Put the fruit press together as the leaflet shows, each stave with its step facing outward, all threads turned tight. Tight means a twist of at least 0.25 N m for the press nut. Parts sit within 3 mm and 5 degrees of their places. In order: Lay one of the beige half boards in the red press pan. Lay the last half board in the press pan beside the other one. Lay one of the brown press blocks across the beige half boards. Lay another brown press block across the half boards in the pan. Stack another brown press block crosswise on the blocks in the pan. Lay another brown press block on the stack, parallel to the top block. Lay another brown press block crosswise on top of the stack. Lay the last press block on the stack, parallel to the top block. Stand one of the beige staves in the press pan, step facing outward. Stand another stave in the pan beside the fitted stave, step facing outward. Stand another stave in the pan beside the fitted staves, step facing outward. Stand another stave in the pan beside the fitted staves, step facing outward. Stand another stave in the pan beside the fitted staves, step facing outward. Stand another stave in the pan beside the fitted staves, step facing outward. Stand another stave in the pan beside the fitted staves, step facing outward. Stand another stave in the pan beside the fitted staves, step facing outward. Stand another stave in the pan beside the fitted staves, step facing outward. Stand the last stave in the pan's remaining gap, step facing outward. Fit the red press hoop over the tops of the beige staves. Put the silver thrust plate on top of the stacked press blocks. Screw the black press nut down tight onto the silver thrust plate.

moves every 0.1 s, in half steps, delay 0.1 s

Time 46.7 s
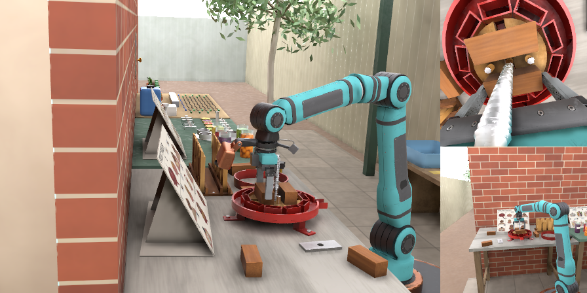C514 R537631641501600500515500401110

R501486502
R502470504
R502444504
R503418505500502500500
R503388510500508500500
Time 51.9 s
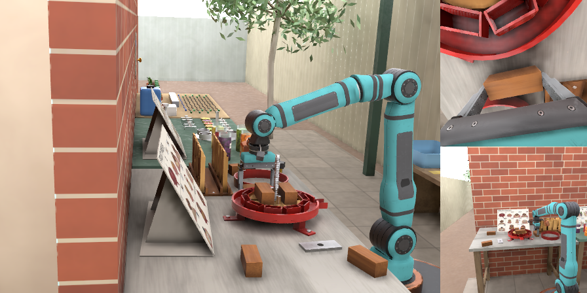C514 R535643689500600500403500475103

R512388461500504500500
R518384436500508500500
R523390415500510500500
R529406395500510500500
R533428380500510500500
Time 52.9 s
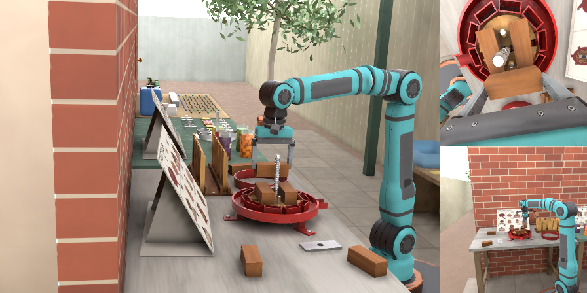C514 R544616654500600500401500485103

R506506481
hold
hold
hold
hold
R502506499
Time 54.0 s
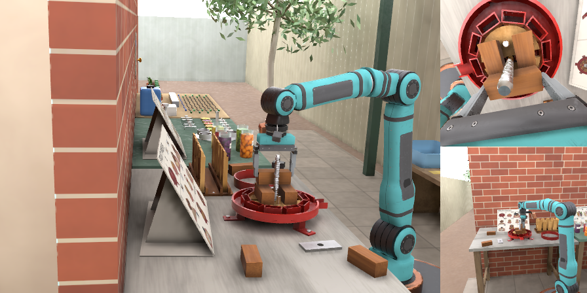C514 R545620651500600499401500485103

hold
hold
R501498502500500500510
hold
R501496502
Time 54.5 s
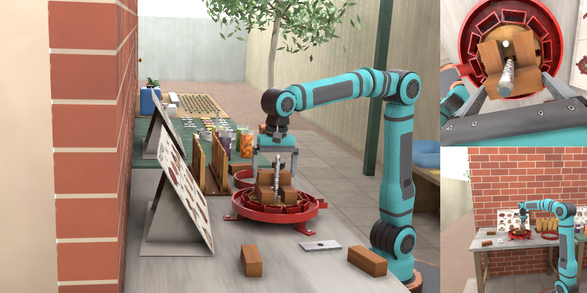C514 R545621651500600499401500485110

R501486502
R501474502
R502458499
R503444492
R500442467
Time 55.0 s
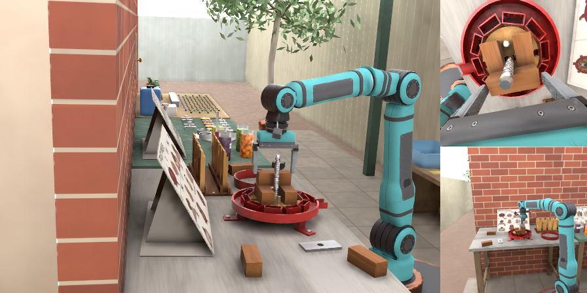C514 R545615650500600499401500485110

R495448440500500500460
R491464404500502500460
R490478378500502500466
R490492360500504500500
R489500354
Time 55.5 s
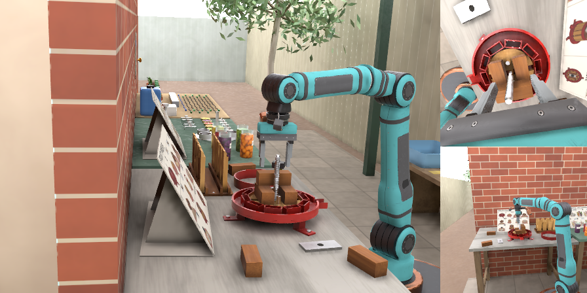C514 R543608634500600500401500485068

R487506355
R486512356497504499500
R484516357
R480522358498504501500
R474528359
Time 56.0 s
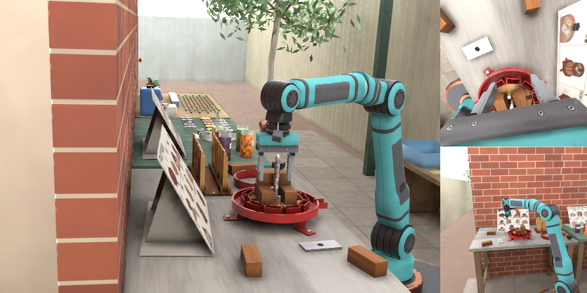C514 R541611604500600500401500488068

R467534363500502500500
R459544369499504498500
R450554378
R443566387
R440574400498502501500
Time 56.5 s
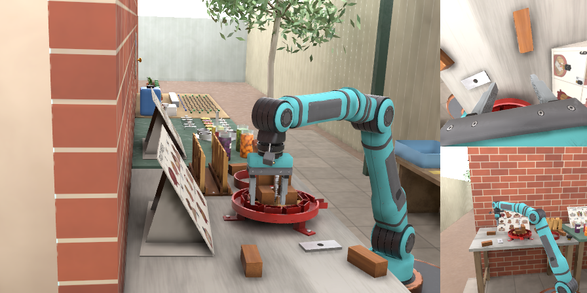C514 R532621574501600500400501490068

R447580419
R459578438
R475564463
R489546481
R497524495
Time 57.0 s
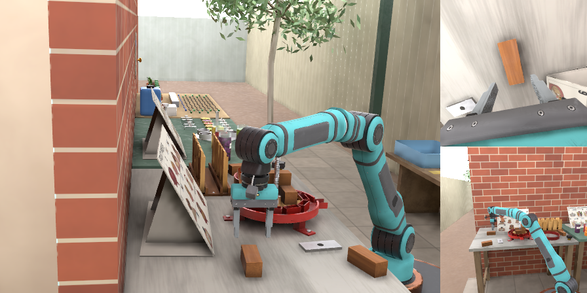C514 R524636561500600500400500491068

hold
R501502502500502500500
R501498502
hold
hold
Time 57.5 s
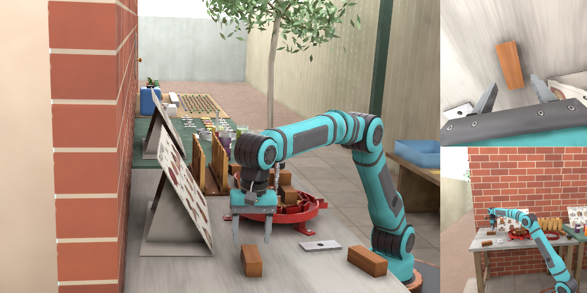C514 R523638561500600500400500492068

R501504502
R499514503
R499530503500498500500
R499540503
R501540502
R503532501
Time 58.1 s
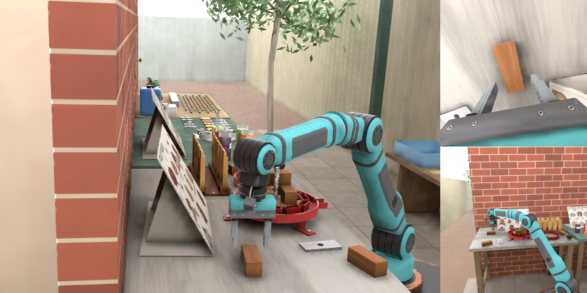C514 R523643561500600500400500491068

R504518503
R502508504500500500460
R502500504500500500460
R501496502500500500460
R501496502500500500460
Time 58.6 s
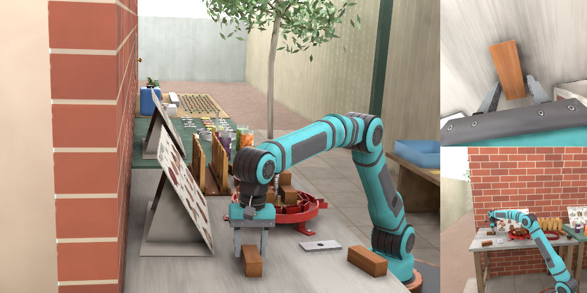C514 R523647561500600500400500491039

R501494502498500501490
R501484502498500501490
R503472505500498500490
R507452519500490500500
R512436539500476500500
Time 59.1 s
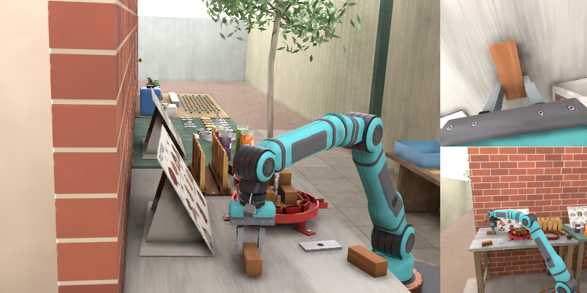C514 R523644562500600500401500489039

R519424566498458501500
R527422592498442501500
R530430608500430500500
R532438616501426502500
R533446618501422502500
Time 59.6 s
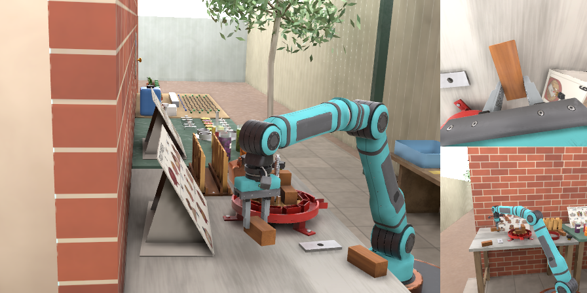C514 R528630579500600500413500452039

R533450619501422502500
R533452622500422500500
R532456620500422500500
R533458619500422500500
R533462619500422500500
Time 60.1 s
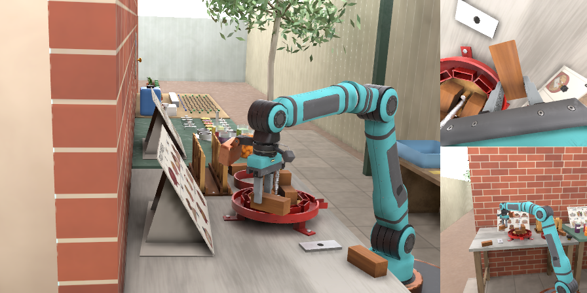C514 R534621603500600500452500412039

R535464619500422500500
R533468618500424500500
R532476607500430500500
R527484593501440502500
R522496567501456502500
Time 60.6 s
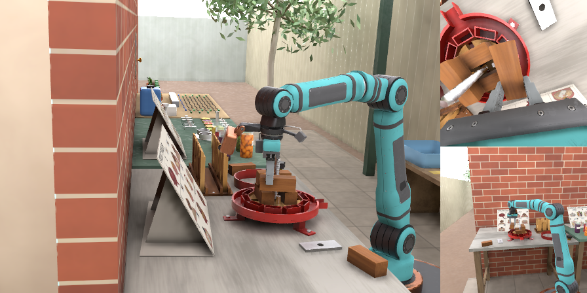C514 R540616626500600500502500400039

R516506546500470500500
hold
hold
R503498505
hold
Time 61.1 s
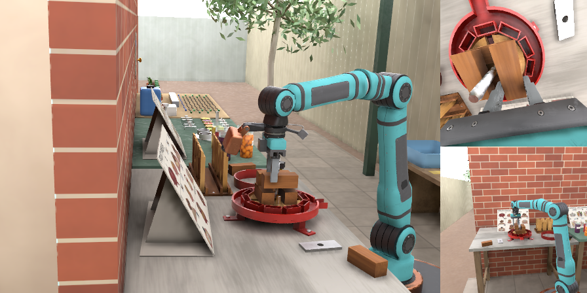C514 R541617631500600500515500401039

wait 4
R502496504
hold
hold
R503504505
R502512508
R502518508
R501516506
hold
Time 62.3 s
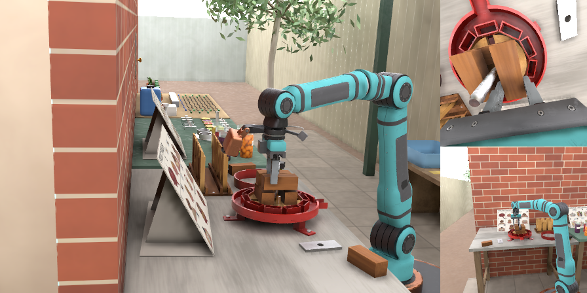C514 R541620632500600500515500401039

hold
hold
hold
R501498502500500500510
hold
hold
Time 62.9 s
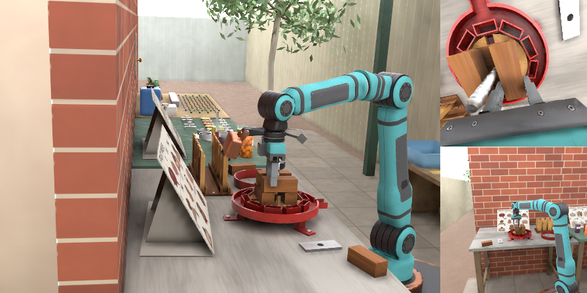C514 R541621632500600500515500401039

hold
R502492504
R502480504
R503458501
R502430499500502500500
R503412488500506500500
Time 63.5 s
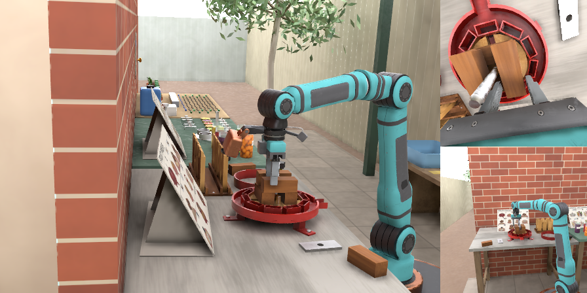C514 R541618632500600500515500401049

R502406472500514500500
R502420445500526500519
R502444417500538500500
R504478394500550500500
R507508377500558500500
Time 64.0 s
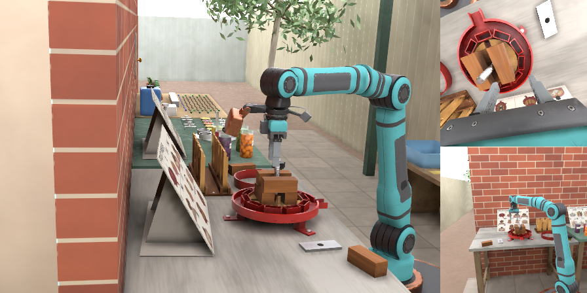C514 R541602622500600500499500400068

R522532371500562500500
R544548374500562500500
R566558384500560500500
R584562395499558498500
R596564405497554499500
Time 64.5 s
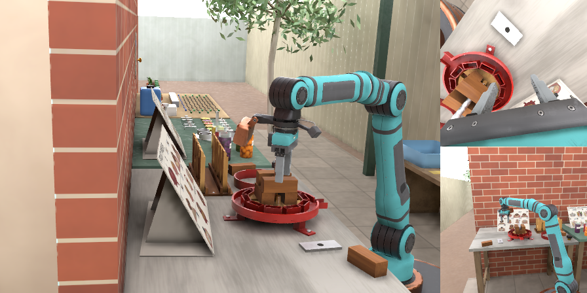C514 R547608599500600501461500408068

R602566413497552499500
R608566421498548501500
R613566425500548500500
R617564430500546500500
R618564432499544498500
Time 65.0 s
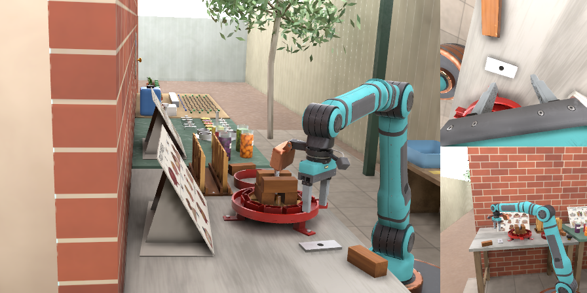C514 R568623581500600500430500428068

R613560439499540498500
R602554448499534498500
R583540460500528500500
R560528473500520500500
R537516484
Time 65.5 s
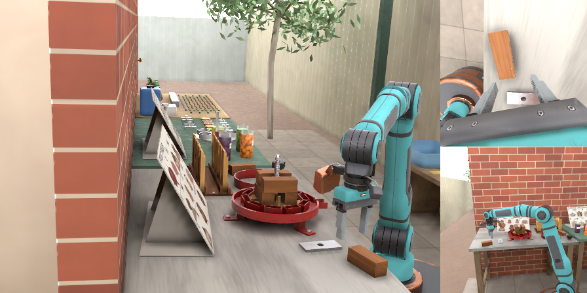C514 R591636568500600501412500452068

hold
R508502498497502499500
hold
hold
R501496502500500500500
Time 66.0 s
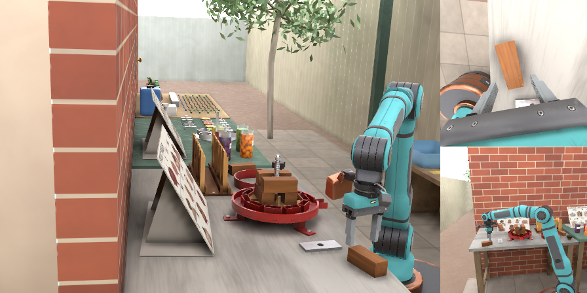C514 R594638566500600500411500455068

hold
R501504502
R502514504500498500500
R502530504
R501540502
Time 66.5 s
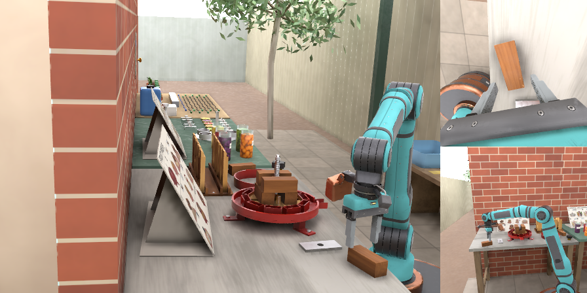C514 R594640566500600500411500455068

R501540502
R501534502
hold
R502508504500500500460
R502500504500500500460
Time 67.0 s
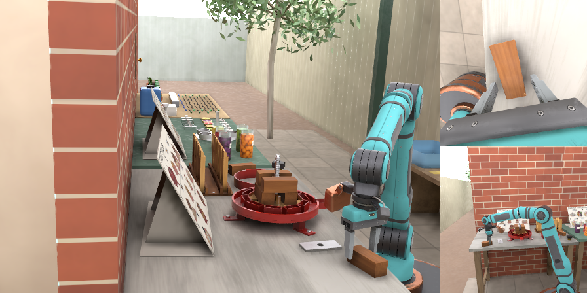C514 R594646566500600500411500455068

R501498502500500500460
R501498502500500500460
R501498502500500500490
R501498502500500500490
R501496502500500500490
R501486502
R501472506
R494450525498502501500
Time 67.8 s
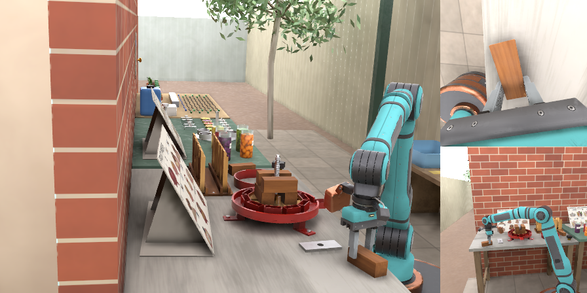C514 R594646566500600500411500455039

R486432549498506501500
R475418581498508501500
R467414605500510500500
R461416621500512500500
R458420629500514500500
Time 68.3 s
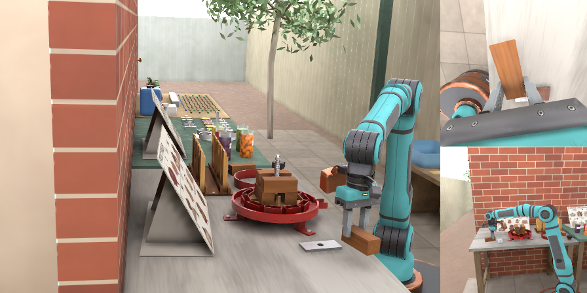C514 R591634577500600500409500458039

R456424635500514500500
R456428635503514501500
R455430637503514501500
R455434637503514501500
R453436641500514500500
